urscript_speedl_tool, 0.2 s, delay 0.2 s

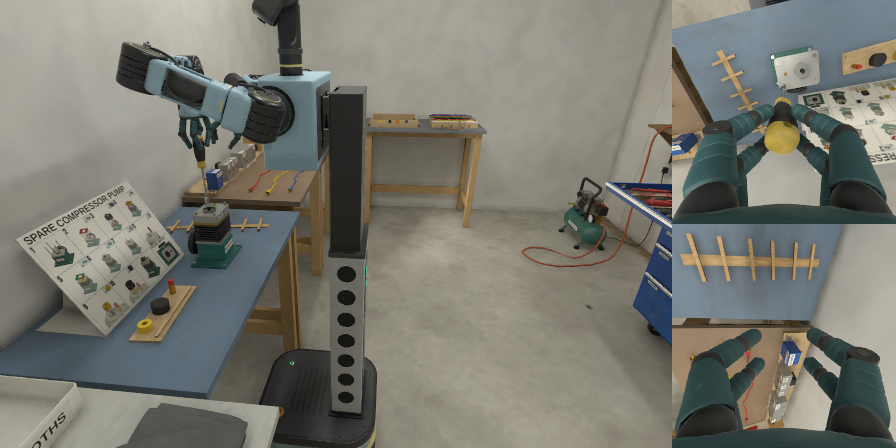R -429 342 1501, -35 93 14, -94 -34 -8, 46, tips 18 -31 131, 19 31 131, -19 31 131, -19 -31 131. L -432 287 1232, 0 100 0, -31 0 -95, 17, tips 19 15 131, 19 -18 131, -19 -16 131, -19 16 131. Base. Camera 667, 0 42 91, 100 0 0

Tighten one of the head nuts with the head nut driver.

speedl(in_tool([0.000, 0.000, 0.000, 0.00, 0.00, 0.00]), a=5) # right
rq_move(149) # right
set_thumb([0.000, 0.000, 0.000]) # right
set_index([0.000, 0.000, 0.000]) # right
set_middle([0.000, 0.000, 0.000]) # right
set_ring([0.000, 0.000, 0.000]) # right
speedl(in_tool([-0.001, -0.001, 0.002, 0.04, -0.01, 0.17]), a=5) # left
rq_move(238) # left
set_thumb([0.000, -0.005, 0.000]) # left
set_index([0.000, 0.000, 0.000]) # left
set_middle([0.000, 0.010, -0.004]) # left
set_ring([0.000, 0.000, 0.000]) # left
set_base([0.000, 0.000, 0.00])
